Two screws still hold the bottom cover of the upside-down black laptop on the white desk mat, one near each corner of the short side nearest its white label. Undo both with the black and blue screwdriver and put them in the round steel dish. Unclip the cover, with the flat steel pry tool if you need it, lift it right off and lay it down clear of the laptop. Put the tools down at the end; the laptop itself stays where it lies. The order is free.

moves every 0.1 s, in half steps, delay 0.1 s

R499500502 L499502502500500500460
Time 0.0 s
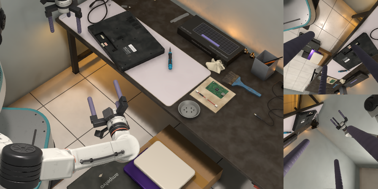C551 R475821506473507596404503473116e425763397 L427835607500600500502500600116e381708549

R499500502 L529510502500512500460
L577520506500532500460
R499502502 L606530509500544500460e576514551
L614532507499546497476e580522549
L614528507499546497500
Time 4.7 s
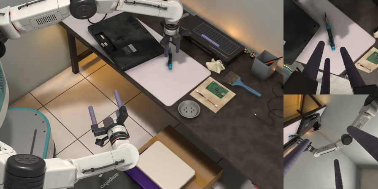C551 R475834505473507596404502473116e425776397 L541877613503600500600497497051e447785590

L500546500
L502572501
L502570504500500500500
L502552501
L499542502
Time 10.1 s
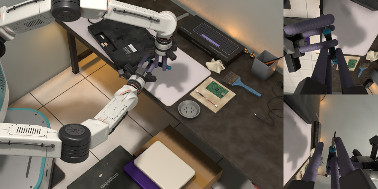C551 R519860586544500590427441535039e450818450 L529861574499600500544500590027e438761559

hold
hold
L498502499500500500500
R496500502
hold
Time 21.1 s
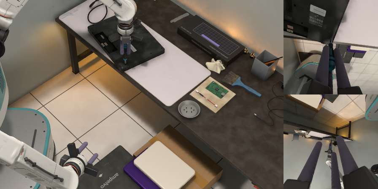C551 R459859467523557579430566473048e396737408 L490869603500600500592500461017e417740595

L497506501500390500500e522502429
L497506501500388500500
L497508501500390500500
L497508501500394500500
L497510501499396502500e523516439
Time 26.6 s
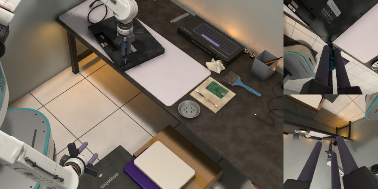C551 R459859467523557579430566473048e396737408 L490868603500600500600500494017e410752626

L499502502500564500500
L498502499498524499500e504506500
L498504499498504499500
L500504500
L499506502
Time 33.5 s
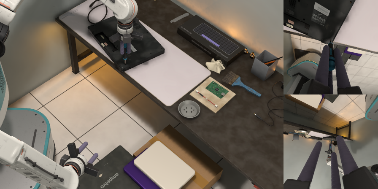C551 R459859467523557579430566473048e396737408 L490868603500600500592500462017e408759635

L497506501
L498504499
L499504502
hold
hold
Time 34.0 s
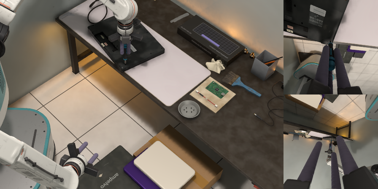C551 R459859467523557579430566473048e396737408 L490868603500600500590500457017e408759634

L499504502500458500500
L499504502500416500500
L497504501500400500500
L497506501500396500500
L497506501500394500500e519466441
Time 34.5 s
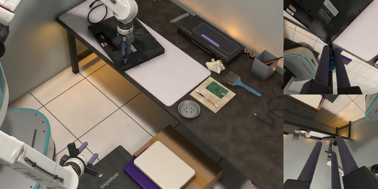C551 R459859467523557579430566473048e396737408 L490868603500600499600500505017e409753627

L497506501502392501500
L497506501501390503500
L497506501499388502500
L497506501500390500500e523478431
L497506501502390501500
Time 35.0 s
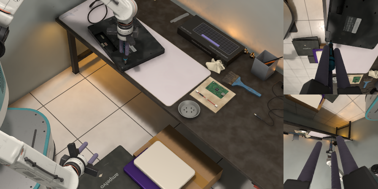C551 R459859467523557579430566473048e396737408 L490868603500600499538501593017e414742607

L499506502501390503500
L499506502499390502500
L497506501500390500500
L497506501502390501500
L497506501502390501500
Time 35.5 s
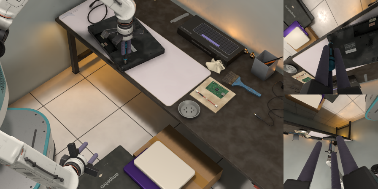C551 R459859467523557579430566473048e396737408 L490868603500600499439501579017e418739588

L499506502502390501500
L499506502502390501500e522512440
L499506502500394500500
L497506501500396500500
L497506501502398501500
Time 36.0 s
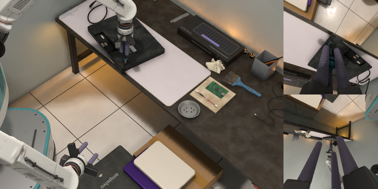C551 R459859467523557579430566473048e396737408 L490868603500600499400500490017e422740573

L497506501502400501500
L499506502502402501500
L499506502502404501500
L499506502500406500500
L497506501500408500500
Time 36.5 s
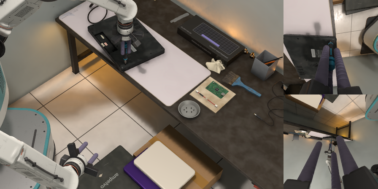C551 R459859467523557579430566473048e396737408 L490868603500600499441499419017e425743563

L499504502502436501500
L500500500502474501500
L499498502501520498500
L497498501501564498500e492486531
L498500499500586500500
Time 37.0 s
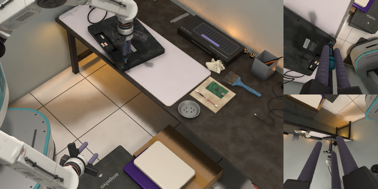C551 R459859467523557579430566473048e396737408 L490868603500600500469500405017e424744561

L499500502500592500500
L499500502500594500500
L499500502500596500500
L500502500500598500500
L500502500498600499500
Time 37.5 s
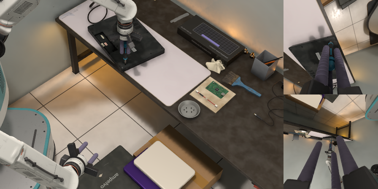C551 R459858467523557579430566473048e396737408 L490868603500600500410500456017e422740570

L497502501498604499500
L497500501500606500500
L499500502500608500500
L499502502500608500500
L499502502500608500500
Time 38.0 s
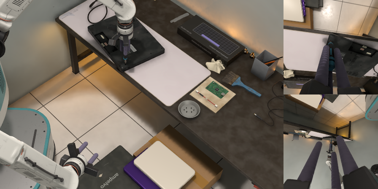C551 R459859467523557579430566473048e396737408 L490868603500600500414500552017e418738586

L499502502500608500500
L499502502500608500500
L497502501498608499500
L497500501498608499500e488522571
L499502502500608500500
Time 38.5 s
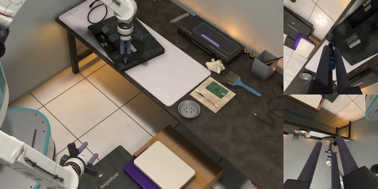C551 R459859467523557579430566473048e396737408 L490868603500600500512500599017e413742608

L499502502500608500500
L498502499500608500500e488538566
L497500501498608499500
L499502502498608499500
L499502502500604500500
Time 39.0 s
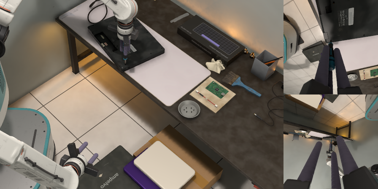C551 R459859467523557579430566473048e396737408 L490868603500600500587500550017e410749622

L499502502501602498500
L500502500498600499500
L497502501498580499500e499540535
L499502502500540500500
L498504499
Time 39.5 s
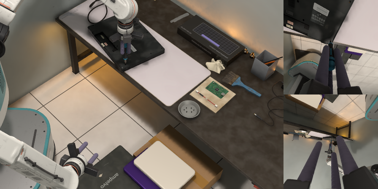C551 R459859467523557579430566473048e396737408 L490868603500600500591500458017e407760636

L498506499
hold
hold
hold
hold
L499504502500458500500
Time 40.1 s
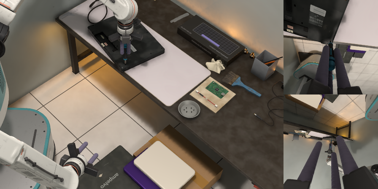C551 R459859467523557579430566473048e396737408 L490868603500600500590500457017e408760635

L499504502500416500500e513470465
L497504501500400500500
L497506501500398500500
L497506501500394500500
L497506501500392500500
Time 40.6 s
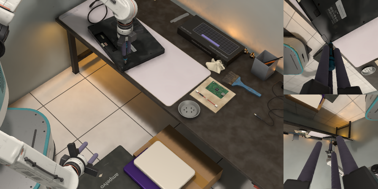C551 R459858467523557579430566473048e396737408 L490868603500600500594500535017e409752627

L499506502501390503500e522470436
L499506502501390503500
L497506501500390500500
L497506501500390500500
L497506501502390501500
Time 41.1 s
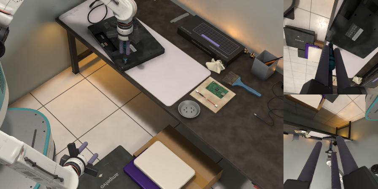C551 R459859467523557579430566473048e396737408 L490868603501600499507501600017e414741606

L499506502502390501500
L499506502502392501500e523494434
L499506502500392500500
L497506501500390500500
L497506501502390501500
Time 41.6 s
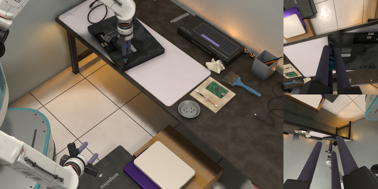C551 R459858467523557579430566473048e396737408 L490868603500600499424501565017e417739592

L497506501502392501500
L499506502500394500500
L499506502500396500500
L499506502502400501500
L500506500502402501500
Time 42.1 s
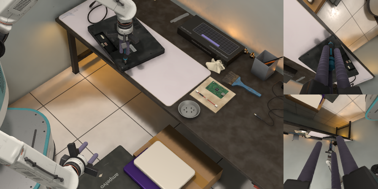C551 R459859467523557579430566473048e396737408 L490868603500600499408500462017e422740572

L497506501500404500500
L497506501500404500500
L497506501502406501500
L500506500502410501500
L499504502502438501500
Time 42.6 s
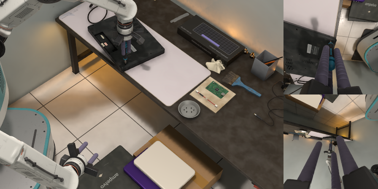C551 R459859467523557579430566473048e396737408 L490868603500600499464499407017e425743562

L499500502500474500500
L499498502500522500500
L498498499500564500500
L498500499500586500500
L499502502500594500500
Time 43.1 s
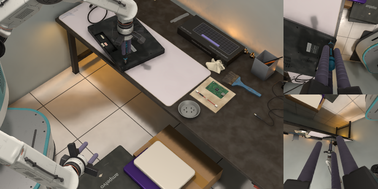C551 R459858467523557579430566473048e396737408 L490868603500600500446500416017e424743563

L499500502500596500500
L499500502498596499500
L497502501498598499500
L498502499498600499500
L498502499500602500500
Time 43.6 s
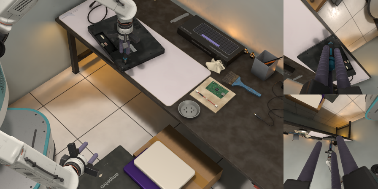C551 R459858467523557579430566473048e396737408 L490868603500600499400500493017e421739576

L499500502500604500500
L499500502500606500500
L499502502498608499500
L499502502498608499500
L499502502501608498500
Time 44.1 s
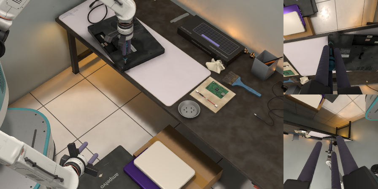C551 R459859467523557579430566473048e396737408 L490868603500600499434500575017e418738589

L499502502501610498500
L497502501500608500500
L499502502500608500500e488524571
L500500500500608500500
L499500502500608500500
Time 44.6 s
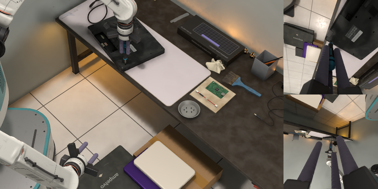C551 R459859467523557579430566473048e396737408 L490868603500600500532500595017e413742607

L497502501498608499500
L497502501498608499500
L499502502500608500500e492544561
L499502502500606500500
L499502502500602500500
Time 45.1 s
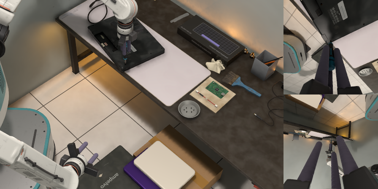C551 R459859467523557579430566473048e396737408 L490868603500600500599500511017e409754628

L498502499500600500500
L497502501500580500500
L499502502498540499500
hold
L499506502
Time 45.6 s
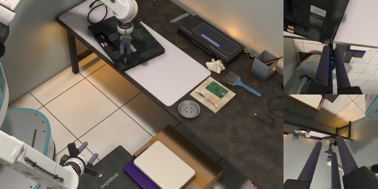C551 R459859467523557579430566473048e396737408 L490868603500600500590500457017e407760635

Le507508500
hold
hold
hold
L498502499
L498500499
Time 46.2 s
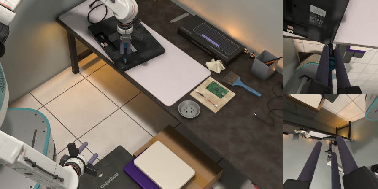C551 R459859467523557579430566473048e396737408 L490868603500600500590500457017e407761636

hold
L499504502
hold
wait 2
L497504501500458500500
L497504501500416500500
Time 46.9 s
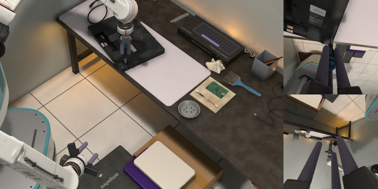C551 R459858467523557579430566473048e396737408 L490868603500600499595500469017e408759634

L497504501500400500500e516462453
L497506501500398500500
L497506501500394500500
L499506502499392502500e523466439
L499506502499392502500
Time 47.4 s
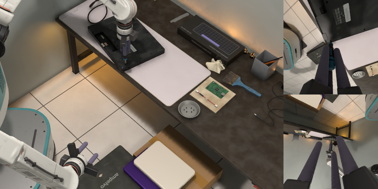C551 R459859467523557579430566473048e396737408 L490868603501600500585499553017e410749623

L497506501501390503500
L497506501502390501500e524476430
L497506501502392501500
L497506501500390500500
L497506501500390500500
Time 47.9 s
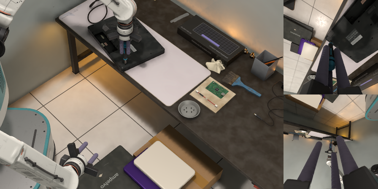C551 R459859467523557579430566473048e396737408 L490868603500600500497500600017e414741606

L497506501499390502500
L499506502499392502500
L499506502501392503500
L497506501502390501500
L497506501502392501500
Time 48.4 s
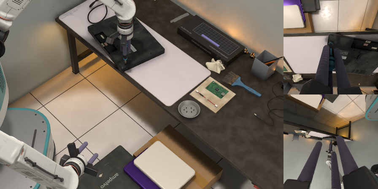C551 R459859467523557579430566473048e396737408 L490868603500600499412500548017e418739587

L497506501502394501500
L497506501500396500500
L497506501500400500500
L500506500502402501500
L500506500501404503500
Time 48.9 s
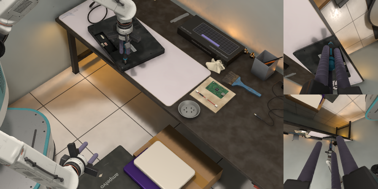C551 R459858467523557579430566473048e396737408 L490868603500600499416500445017e423741568

L499506502502406501500
L497506501500406500500
L497506501500410500500
L497504501502438501500
L498500499502474501500
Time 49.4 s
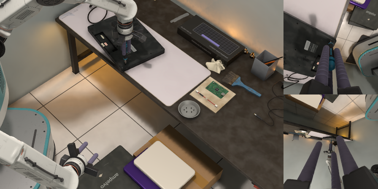C551 R459859467523557579430566473048e396737408 L490868603500600499481499402017e425745558

L500498500500522500500
L499498502500564500500
L499500502500586500500
L497502501500594500500
L497500501498594499500
